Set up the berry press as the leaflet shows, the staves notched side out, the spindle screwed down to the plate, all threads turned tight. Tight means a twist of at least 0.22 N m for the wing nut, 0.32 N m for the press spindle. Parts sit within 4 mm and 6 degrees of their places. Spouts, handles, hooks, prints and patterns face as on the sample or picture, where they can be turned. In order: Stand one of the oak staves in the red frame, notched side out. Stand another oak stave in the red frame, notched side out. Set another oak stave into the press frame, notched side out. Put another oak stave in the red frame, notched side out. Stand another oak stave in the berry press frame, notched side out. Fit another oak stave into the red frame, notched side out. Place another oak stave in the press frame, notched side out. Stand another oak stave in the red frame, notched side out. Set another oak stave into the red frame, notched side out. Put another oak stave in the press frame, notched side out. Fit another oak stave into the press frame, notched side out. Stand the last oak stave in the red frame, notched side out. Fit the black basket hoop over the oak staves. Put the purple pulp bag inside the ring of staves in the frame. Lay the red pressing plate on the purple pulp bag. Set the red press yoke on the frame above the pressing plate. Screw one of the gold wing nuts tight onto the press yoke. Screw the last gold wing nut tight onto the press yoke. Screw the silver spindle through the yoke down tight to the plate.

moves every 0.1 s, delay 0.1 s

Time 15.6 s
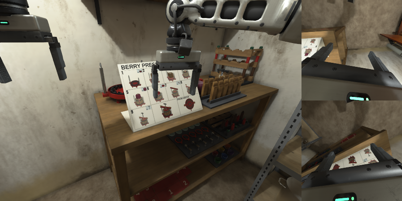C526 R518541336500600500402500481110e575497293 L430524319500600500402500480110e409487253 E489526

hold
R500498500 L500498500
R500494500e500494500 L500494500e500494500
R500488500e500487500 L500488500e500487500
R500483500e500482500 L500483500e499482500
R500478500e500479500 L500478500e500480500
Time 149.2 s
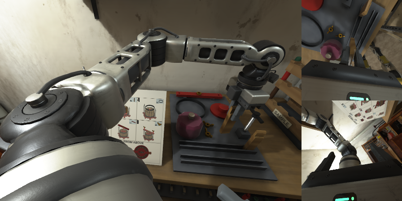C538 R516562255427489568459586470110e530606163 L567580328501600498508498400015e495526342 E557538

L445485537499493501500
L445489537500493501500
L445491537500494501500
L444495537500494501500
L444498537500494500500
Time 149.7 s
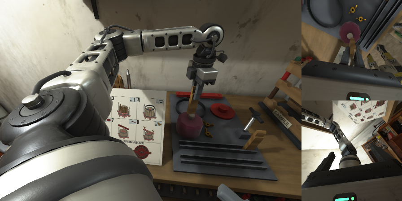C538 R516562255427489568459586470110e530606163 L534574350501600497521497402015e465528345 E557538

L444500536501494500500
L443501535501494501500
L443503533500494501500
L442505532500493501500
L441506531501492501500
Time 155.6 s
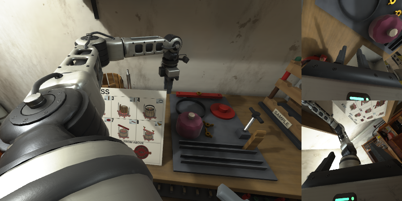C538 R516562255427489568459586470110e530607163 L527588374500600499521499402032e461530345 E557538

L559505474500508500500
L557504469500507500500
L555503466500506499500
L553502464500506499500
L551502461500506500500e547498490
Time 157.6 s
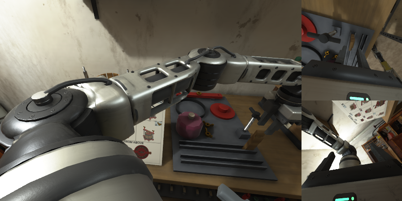C538 R516562255427489568459586470110e530607163 L603594319500600500491500400029e531534316 E557538

L499538500500501500500
L499533500500502500500
L499520500
L500507500
hold
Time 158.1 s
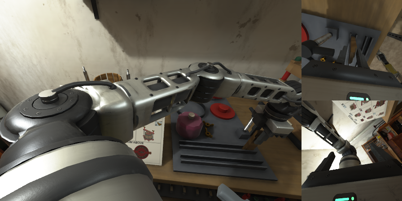C538 R516562255427489568459586470110e530607163 L603608319500600500489500401029e532541315 E557538

hold
hold
hold
L499500500
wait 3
L500500500500500500471
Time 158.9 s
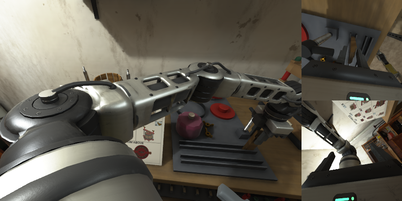C538 R516562255427489568459586470110e530607163 L603608319500600500489500401029e532541315 E557538

hold
hold
L500500500
L500492500
L500478500
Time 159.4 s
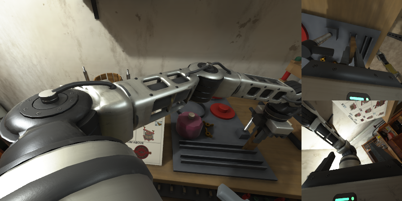C538 R516562255427489568459586470110e530607163 L603607319500600500489500401015e531540316 E557538

L493467507500498500500
L481464518500495500500
L469468530500491500500
L460474538499489500500
L455479543499488500500
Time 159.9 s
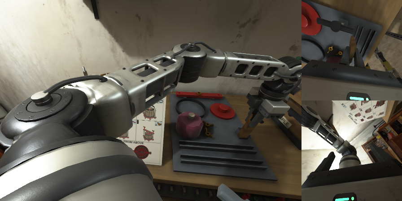C538 R516562255427489568459586470110e530607163 L591590331500600500500500400015e518531330 E557538

L453481544500487500500
L452482543500488501500
L450483541500488501500
L448486538500488500500
L445489535500488500500
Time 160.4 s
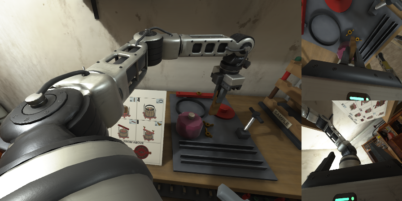C538 R516562255427489568459586470110e530607163 L564581354501600500523500403015e492527343 E557538

L442492532499489501500
L440494529500489501500e446498505
L439497526500490500500e447501502
L438500523500490500500e447504498
L437502521500491501500
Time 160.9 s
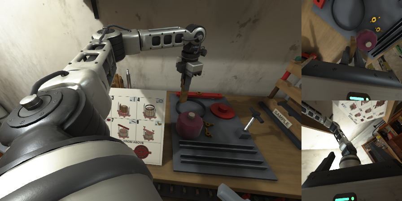C538 R516562255427489568459586470110e530607163 L532578369501600500543499410015e463528345 E557538

L436504519500491501500
L436504518500491500500
L435503518500491500500
L436502519500490500500
L436500519500489501500
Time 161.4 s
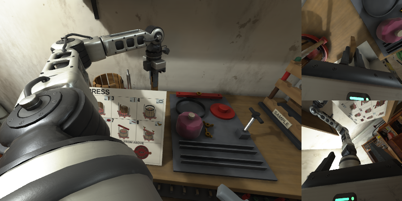C538 R516563255427489568459586470110e530606162 L497580379501600500558499418015e438533338 E557538

L437496520500487501500
L438491522500485500500
L442482524500482500500
L450472525500479501500
L460469523500478501500
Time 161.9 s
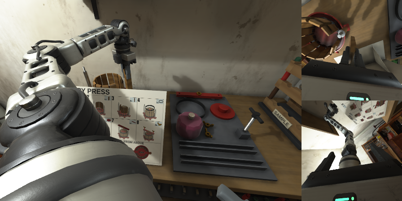C538 R516562255427489568459586470110e530606162 L465573391501600499580499440015e428534332 E557538

L470474520500480501500
L481490515500485501500
L492509508500492501500
L498530504e496505497
L500548501e492508494
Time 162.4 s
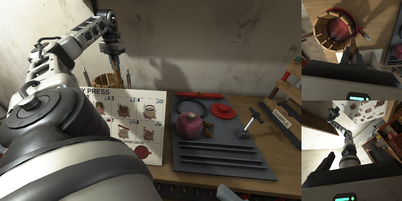C538 R516562255427489568459586470110e530607163 L455572398500600499591500459015e430534333 E557538

Re500499500 L500553500e493507495
L500546500
L501530500
L500513499
L501502500
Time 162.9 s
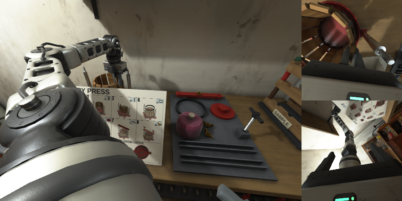C538 R516562255427489568459586470110e530606163 L455592398500600499591500459015e428536331 E557538

hold
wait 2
L500501500
L499503501
L499506501
L500508500
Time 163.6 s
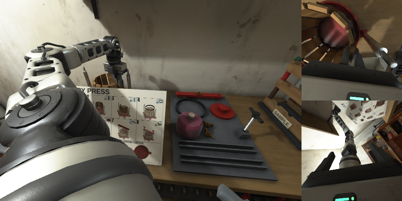C538 R516562255427489568459586470110e530607163 L455593398500600499591500459015e428536332 E557538

L500510500
L500510500
L500510500
L500509500501500499500
L500506500
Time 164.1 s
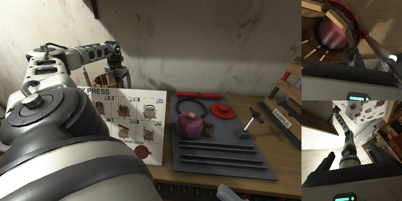C538 R516562255427489568459586470110e530607163 L455599398500600500591500459015e428536332 E557538

L500502500
hold
hold
L500501500500500500517
hold
hold
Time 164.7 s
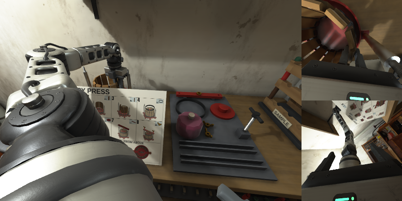C538 R516562255427489568459586470110e530606163 L455599398500600500591500459032e428536332 E557538

hold
L500491500
L500476500
L501466499
L502465498500501500500
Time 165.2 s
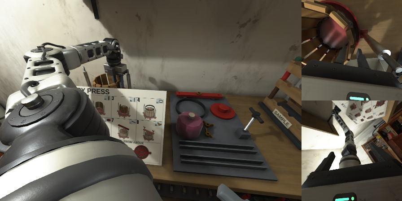C538 R516562255427489568459586470110e530607163 L455591398501600500591499459032e427535331 E557538

L507472494500507500500
L516481486500516500500
L525490478500525500500
L533497472500532501500e497504496
L538503470499536501500
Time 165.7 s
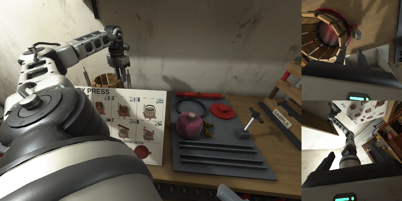C538 R516562255427489568459586470110e530607163 L466582389500600500572500430032e425536330 E557538

L541506471499537500500
L544510473499537500500
L546513476500537500500
L549516480500537499500
L552518483499536499500
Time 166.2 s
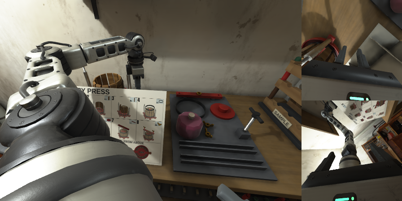C538 R516562255427489568459586470110e530607163 L490587375500600500510500400032e431535334 E557538

L553521488499536500500
L553525495500537500500
L552527501500537499500
Re500501500 L552529505500536499500e550498516
L552530508501536500500
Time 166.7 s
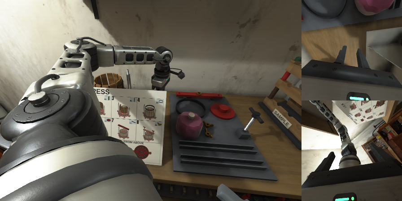C538 R516562255427489568459586470110e530606163 L518601373499600499444499417032e454533344 E557538

L552530511501536500500
L546528511500532499500
L537523510500526499500
L524515507501517499500
hold
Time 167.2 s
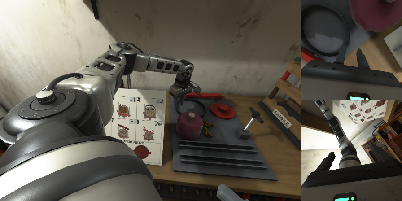C538 R516562255427489568459586470110e530606163 L540614377499600500410499456032e479538345 E557538

L501500502500502500500
L499499501500500500500
hold
L500506501501500500494
L499517501
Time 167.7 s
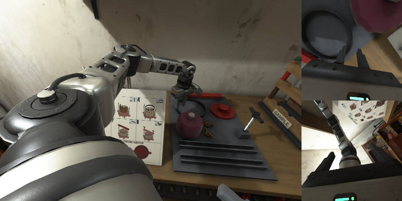C538 R516562255427489568459586470110e530607163 L540615378500600500409500458026e480538345 E557538

L499525501
L500527501500500499500
L500520501
L500509500
hold
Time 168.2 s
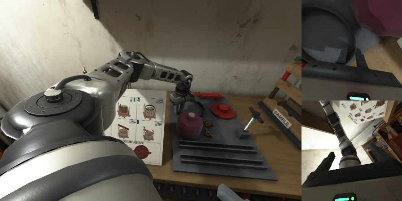C538 R516562255427489568459586470110e530607163 L540626378500600500409500458026e482543345 E557538

hold
hold
hold
L502499500500500500474
hold
hold
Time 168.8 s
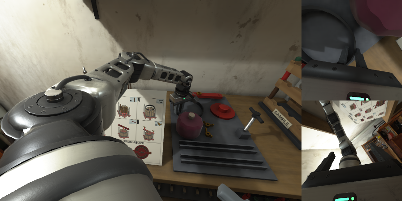C538 R516562255427489568459586470110e530607163 L539626378499600500410499457006e482543345 E557538

L504499500
L504491499
L503477499
L495463502502501497500
L482453506504501495500
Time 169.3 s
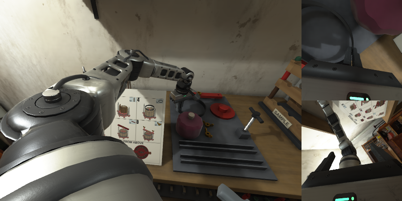C538 R516562255427489568459586470110e530606163 L539618378500600501409500458005e478539345 E557538

L471449509506502493500
L466450511508502492500
L463451512509502493500
L461452512509503493500
L458454511508503494500
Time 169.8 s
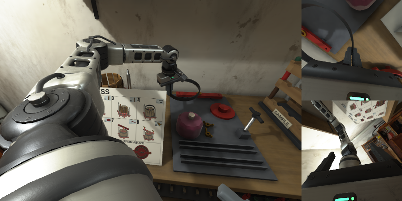C538 R516562255427489568459586470110e530606163 L521592384512598515408517464005e450532343 E557538

L455457510507502494500
L451462509506501496500
L447467508505501497500
L445472507504501498500
L442476505503500500500e470513476
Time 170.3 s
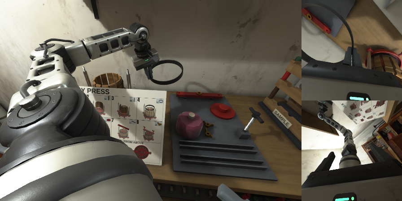C538 R516562255427489568459586470110e530607163 L493573389519595524409526469005e427535331 E557538

L440481503502499501500e475516478
L439486503501499502500
L438489503500499503500
L437490503498499503500
L437491505497498503500
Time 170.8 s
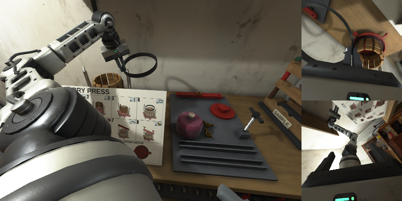C538 R516562255427489568459586470110e530607163 L460565391514596524408522468005e416541321 E557538

L437492507495498504500e496500495
L437494509492497505500e502493503
L440496512489496506500e508479512
Re499499499 L446501514488496506500e516477518
L456508514489496505500
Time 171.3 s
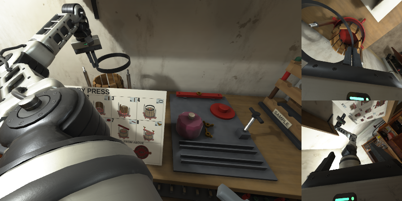C538 R516563255427489568459586470110e530606162 L427564396504600508408507461005e419534324 E557538

L469518510491497504500
L485527505
L496533502499500501500
L500534500
L501526500
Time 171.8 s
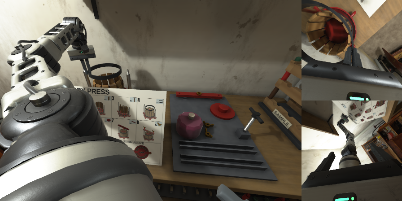C538 R516562255427489568459586470110e530606162 L418579398499600499409498458005e422533327 E557538

L501512500
hold
hold
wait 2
L500500500501499498500
L501502500501499497500
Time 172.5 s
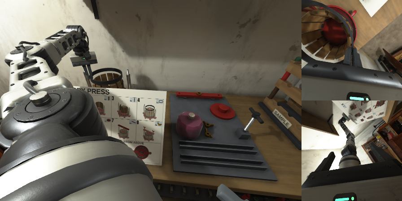C538 R516562255427489568459586470110e530606162 L419582398499600500409499458005e422534326 E557538

L500505499
L500507500
L501508500
L501507500
L500504500
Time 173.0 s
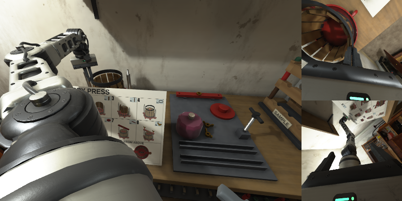C538 R516562255427489568459586470110e530606162 L419586398501600500410500457005e421534326 E557538

hold
hold
hold
hold
L501499499500500500522
hold
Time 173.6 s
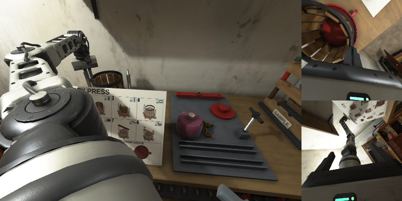C538 R516562255427489568459586470110e530607163 L419587398500600500410500457027e421534326 E557538

hold
hold
L500498500
L500484500
L499469500
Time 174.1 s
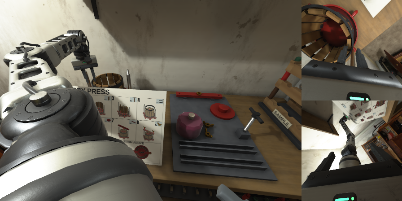C538 R516563255427489568459586470110e530606162 L419584398501600500410501457027e421534326 E557538

L500461500e506498505
L503460500501499500500
L514468499501495500500
L526478497501489500500
L543488495502481500500
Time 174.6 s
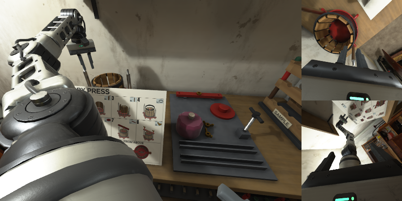C538 R516562255427489568459586470110e530607163 L424566398501600502413502450027e423532328 E557538

L556496493502475499500
L562501492502472498500
L564503492503472498500
L564506491503472498500
L563508489503471497500
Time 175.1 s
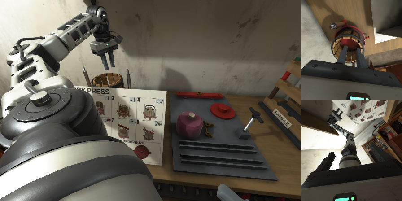C538 R516562255427489568459586470110e530607163 L456566393500600508448507415027e424532328 E557538

L562510488503471497500
L561512487503471497500
L560514485504470497500
L558516483504470496500
L557518481504470496500
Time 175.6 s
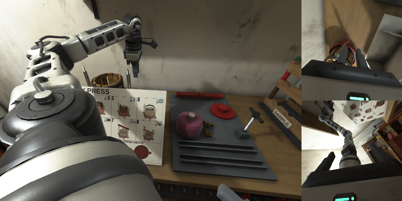C538 R516562255427489568459586470110e530607163 L489573386499599515499515401027e433532335 E557538

L556519480504470495500
L555520477505468494500
Re500500499 L553519473505466493500e530500513
L550519470504465492500
L548517470504464490500
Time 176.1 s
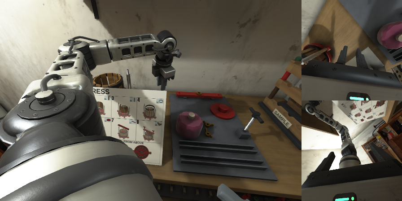C538 R516562255427489568459586470110e530607163 L518583372498597523557519420027e449533342 E557538

L545519467503464490500
L543517466503465489500
L541516465503465488500
L537514466502466488500
L530512472501472490500
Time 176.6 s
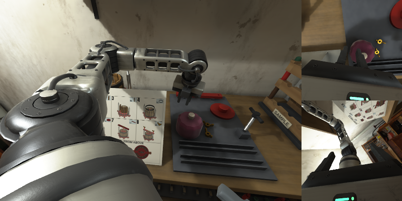C538 R516562255427489568459586470110e530606163 L541593354501596528596507472027e468537346 E557538

L522509479501479492500
L512505489500488495500
L503501496500496498500
L500500500
hold
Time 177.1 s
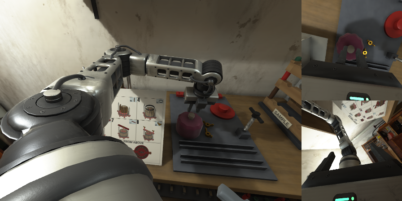C538 R516562255427489568459586470110e530606163 L547595348503596529600500491027e474540346 E557538

hold
hold
L499510500500500500525
L499520500e500502500
L499524500e503504499
L500521501
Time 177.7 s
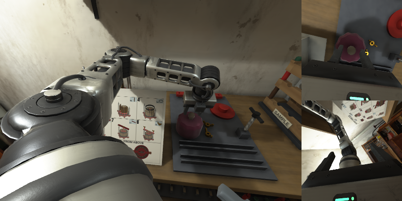C538 R516562255427489568459586470110e530606163 L546602348503596529600500492052e474541345 E557538

L500513500
L500505500
hold
hold
L500499500500500501495
hold
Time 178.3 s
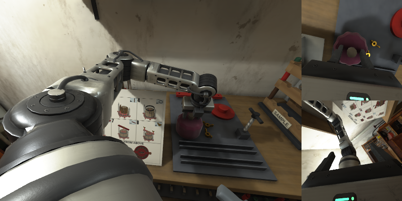C538 R516563255427489568459586470110e530606162 L546606348503596529600500491050e475543345 E557538

L500500500500500500495
hold
L499500500500500500495
L500500500
L500500500500500500495
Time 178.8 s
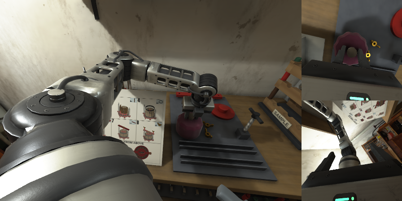C538 R516563255427489568459586470110e530606162 L546606348502596529600500492037e475543345 E557538

hold
L500500500500500500495
hold
L500500500500500500495
hold
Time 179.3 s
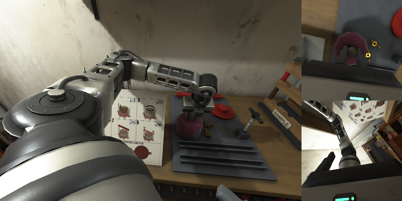C538 R516563255427489568459586470110e530606162 L546606348502596529600500491026e475543345 E557538

L500498500
L499487501
L497474504500500500495
L487466514
L474465524501501500500
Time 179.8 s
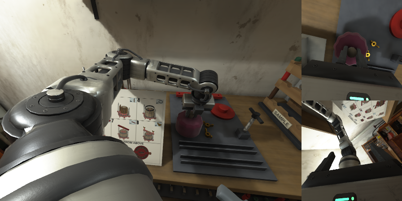C538 R516563255427489568459586470110e530606162 L545600349502596529600501491026e471540345 E557538

L462469534501502501500
L457474538
L451475535500501501500
L447473528
L444472520
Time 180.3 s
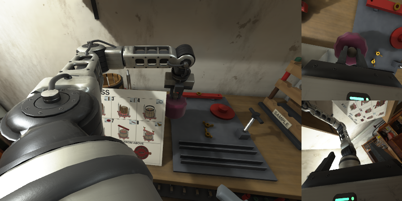C538 R516563255427489568459586470110e530606162 L523586367501596529599502489026e447535342 E557538

L443471514501500500500
L442470509e454498475
L442470506501500500500e457501473
L441471505e460502471
L441471506e466503471
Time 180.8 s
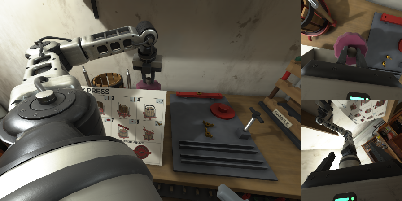C538 R516562255427489568459586470110e530606163 L492570374502596529599502488026e423532328 E557538

L442474511500499499500e473505473
L443476518e480505479
L445480526
L447483533501499500500
L452488541501498500500
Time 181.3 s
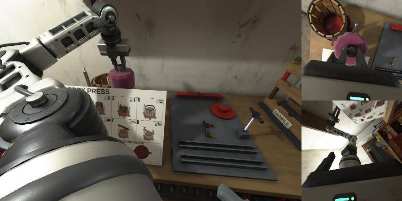C538 R516562255427489568459586470110e530606162 L461559384503596529599500489026e414534318 E557538

L457493546e511498513
L463497545501499500500
L469500540
L480506527500499500500
L491511513
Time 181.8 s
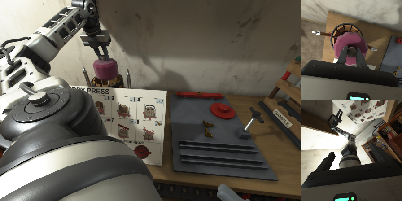C538 R516562255427489568459586470110e530606162 L439558406503596529600499491026e420532325 E557538

L499507504
hold
hold
hold
L501497500501500500500
